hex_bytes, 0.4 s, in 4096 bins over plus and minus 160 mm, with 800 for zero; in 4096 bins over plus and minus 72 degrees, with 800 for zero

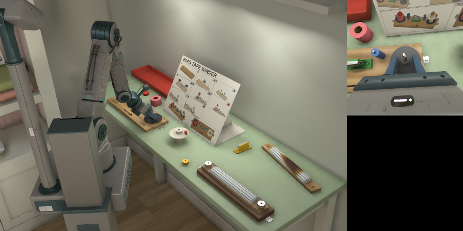R -176 1098 1785, 51 78 35, 57 0 -82, 40. Base. Camera 1141, -3 53 85, 100 6 0

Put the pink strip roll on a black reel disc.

9887DE73C7F680180A82E800800800
